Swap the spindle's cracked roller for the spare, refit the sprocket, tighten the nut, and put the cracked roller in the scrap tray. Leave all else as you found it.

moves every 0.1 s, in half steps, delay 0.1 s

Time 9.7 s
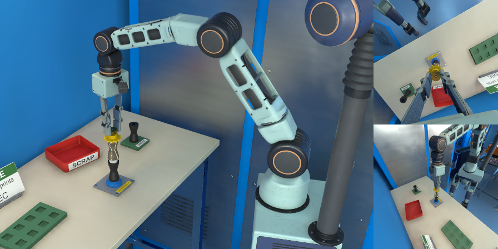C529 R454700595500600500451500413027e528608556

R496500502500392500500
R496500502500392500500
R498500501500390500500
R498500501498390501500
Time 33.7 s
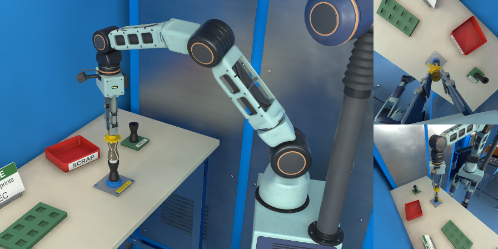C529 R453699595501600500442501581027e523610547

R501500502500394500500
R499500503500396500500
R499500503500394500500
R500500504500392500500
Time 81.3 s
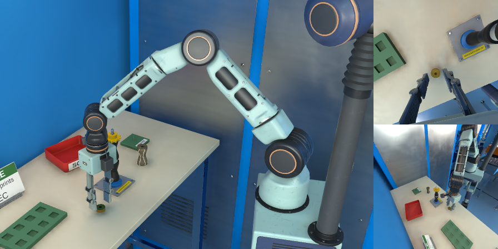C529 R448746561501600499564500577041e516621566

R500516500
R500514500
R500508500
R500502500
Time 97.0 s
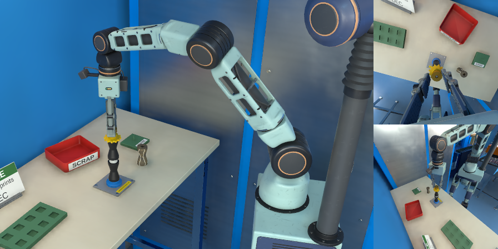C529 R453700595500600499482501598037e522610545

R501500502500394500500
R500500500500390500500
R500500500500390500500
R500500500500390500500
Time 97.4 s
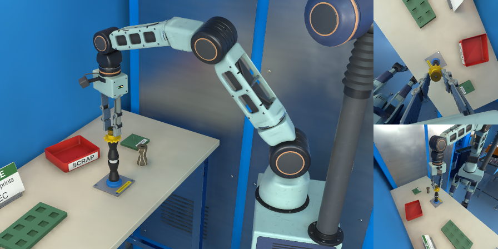C529 R453700595500600500415500553037e525609550

R500500500500392500500
R500500500500390500500
R500500500500392500500
R500500500500392500500
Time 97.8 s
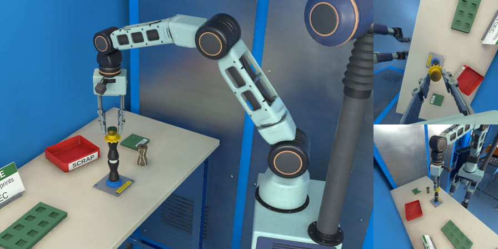C529 R453700595500600500404500473037e528608554

R500498500500392500500
R501498502500392500500
R500500500500390500500
R500500500500390500500
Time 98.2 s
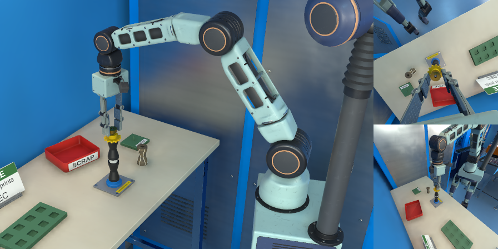C529 R453699595500600500455500411037e530607558

R500500500500392500500
R500500500500392500500
R500500500500392500500
R500500500500390500500
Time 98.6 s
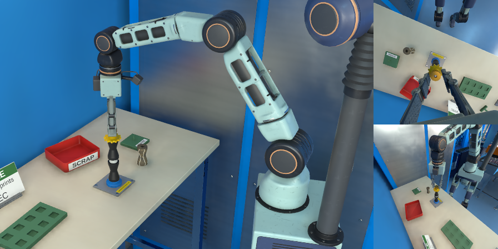C529 R453699595500600500535500406037e532607562

R500500500500390500500
R500500500500388500500
R500500500500390500500
R502500499500392500500
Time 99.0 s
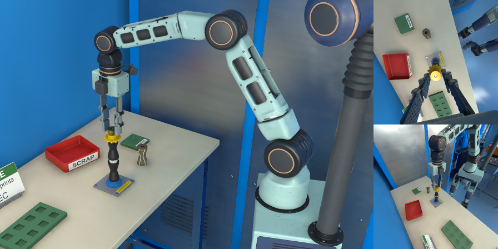C529 R453699595500600499589500454037e533608565

R500500500500392500500
R500500500500390500500
R500500500500390500500
R500500500500398500486
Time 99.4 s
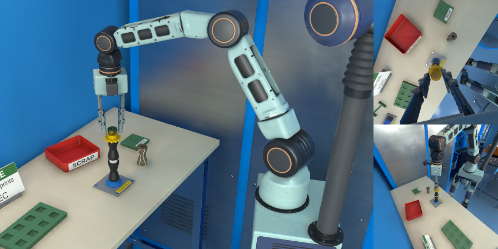C529 R453699595500600499590500544037e535609571

R500500500500430500500
R501500502500472500500
R500500500500512500500
R500500500500546500500
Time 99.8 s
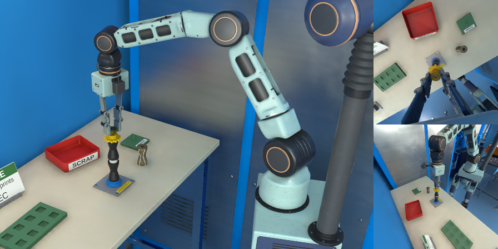C529 R453699595501600500575500566027e535609572

R500500500500576500495
R500500500500596500500
R499500498500608500500
R499500498500608500500
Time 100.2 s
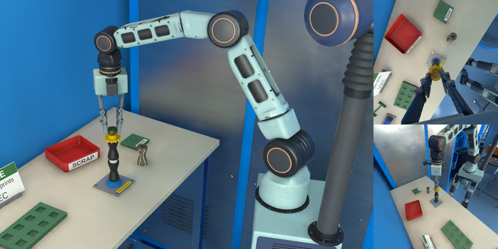C529 R453699595500600499600500504027e534608568

R500500500500606500500
R500500500500606500500
R500500500500608500500
R499500498500608500500
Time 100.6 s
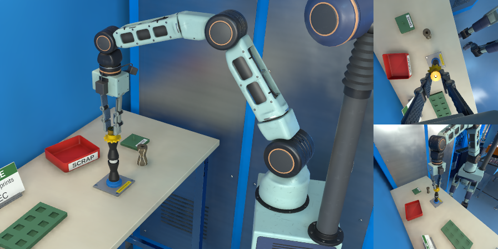C529 R453699595500600499572500431027e532608564

R499500498500608500500
R499500498500606500500
R499500498500608500500
R499500498500606500500
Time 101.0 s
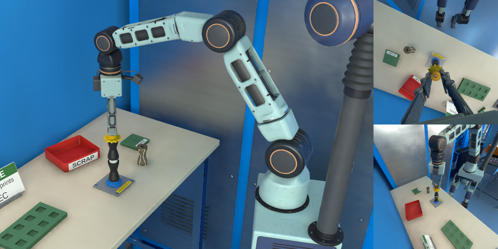C529 R453699595500600500498500400027e531607560

R499500498500606500500
R499500498500608500500
R499500498500608500500
R499500498500606500500
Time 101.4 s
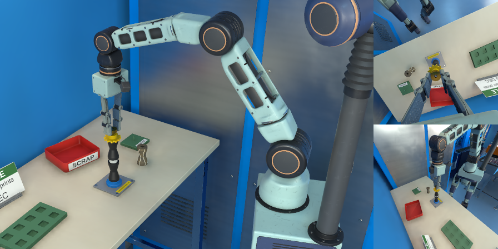C529 R453700595500600500427500432027e529608556

R499500498500608500500
R499500498500608500500
R499500498500608500500
R499500498500608500500
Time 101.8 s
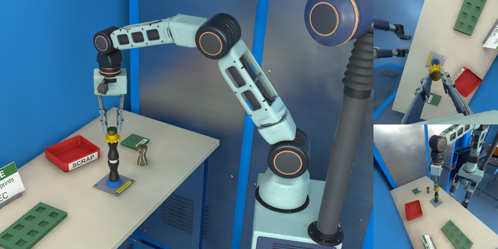C529 R453700595500600500400500506027e527608552

R499500498500608500500
R499500498500608500500
R499500498500608500500
R499502498500608500500
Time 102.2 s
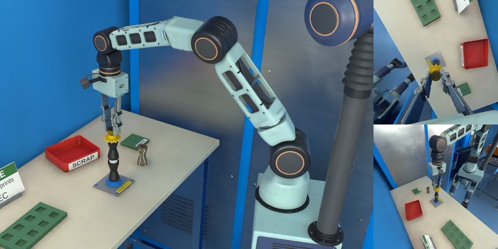C529 R453700596501600500437501578027e524610548

R499502498500606500500
R499502498500602500500
R499500498500562500500
hold
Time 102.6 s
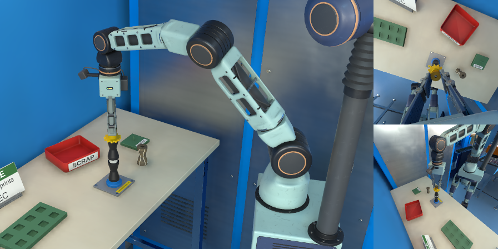C529 R453700596501600500499500600027e522611544

hold
hold
R499500498500496500510
R499500498500484500500
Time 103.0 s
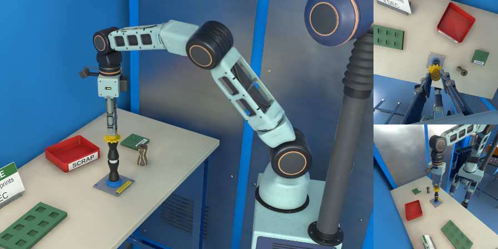C529 R453700595501600499499501600030e522611544

R500500500500446500500
R502500504500410500500
R501500502500396500500
R500500500498392501500
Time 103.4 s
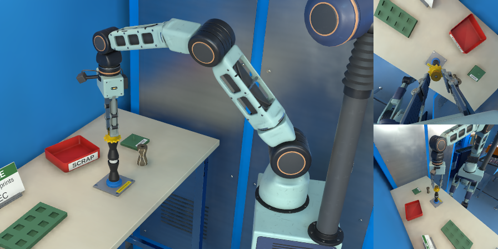C529 R453700595501600500453500588037e523610546

R502500499498390501500
R501500502500390500500
R500500500500390500500
R500500500500390500500
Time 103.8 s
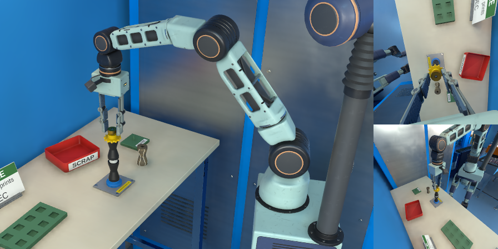C529 R453700595500600500401501515037e526608552

R500500500500392500500
R500500500500392500500
R500500500500390500500
R500498500500392500500
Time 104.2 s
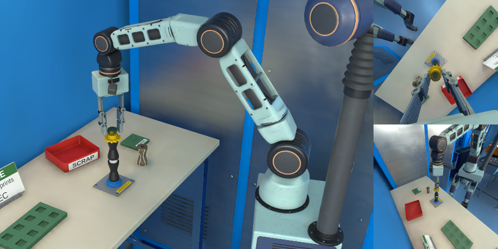C529 R453700595500600500423500437037e529608556

R500498500500392500500
R500500500500392500500
R500500500500392500500
R500500500500390500500
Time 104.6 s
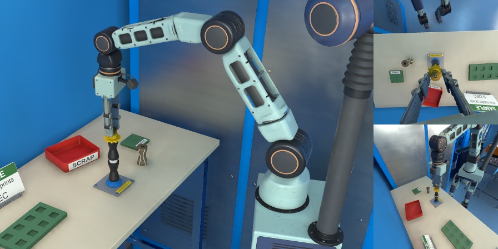C529 R453699595500600500494500400037e531607560

R500500500500388500500
R500500500500392500500
R500500500499392498500
R501500502500392500500
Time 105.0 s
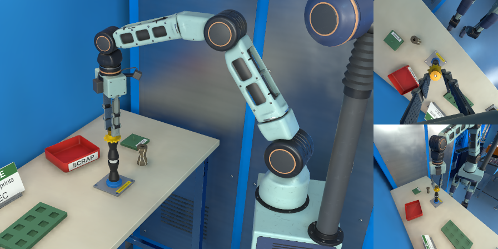C529 R453699595500600500571499429037e532608564

R501500502500392500500
R500498500500390500500
R499500498500390500500
R500502500500392500500
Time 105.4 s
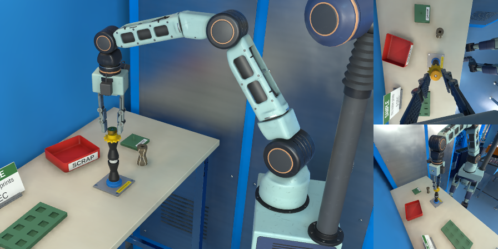C529 R453699595500600500600500504037e534608568

R500500500500392500500
R500500500498396501486
R500500500500430500500
R501500502500472500500
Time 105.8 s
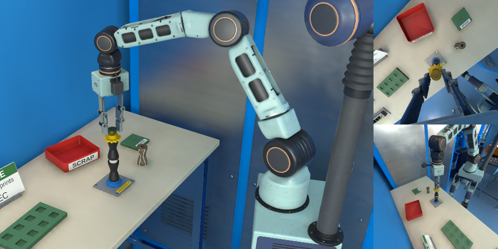C529 R453699595500600500574500568028e535609572

R499500498500512500500
R500500500500544500500
R500500500500576500495
R500500500500598500500
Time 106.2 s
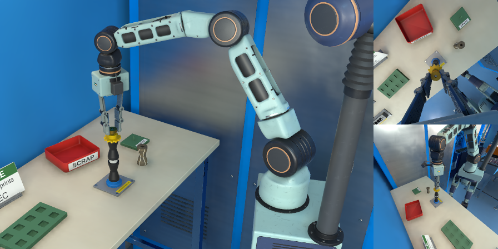C529 R453699595500600499585500552027e535609572

R499500498500608500500
R499500498500606500500
R499500498500608500500
R499500498500610500500
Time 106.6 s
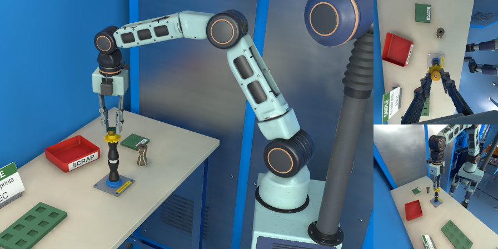C529 R453699595500600499597500475027e534608567

R499500498500608500500
R499500498500608500500
R499500498500608500500
R499500498500608500500
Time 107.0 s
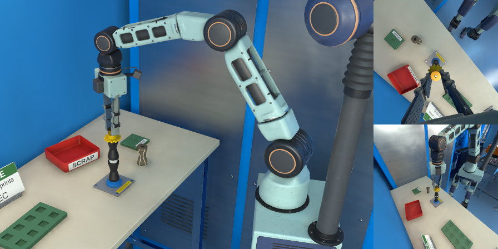C529 R453699595500600500539500408027e532608562

R499500498500608500500
R499500498500606500500
R499500498500606500500
R499500498500608500500
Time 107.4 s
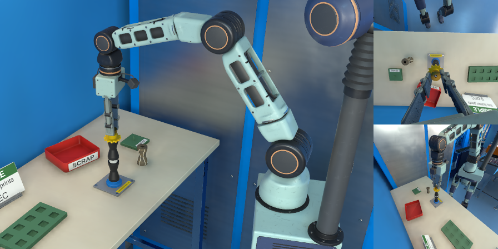C529 R453699595500600500460500408027e530608558

R499500498500608500500
R499500498500608500500
R499500498500606500500
R499500498500608500500
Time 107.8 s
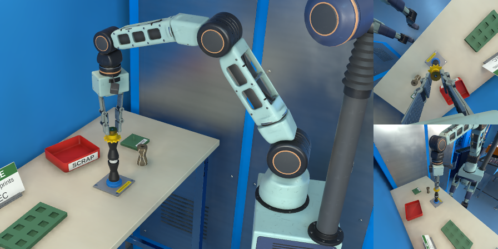C529 R453700595500600500406500466027e528608554

R499500498500608500500
R499500498500608500500
R499502498500608500500
R499502498500606500500
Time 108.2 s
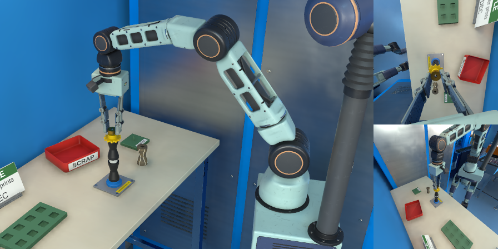C529 R453700595500600500411501545027e525609550

R499502498500608500500
R499502498500606500500
R499502498500608500500
R499502498500600500500
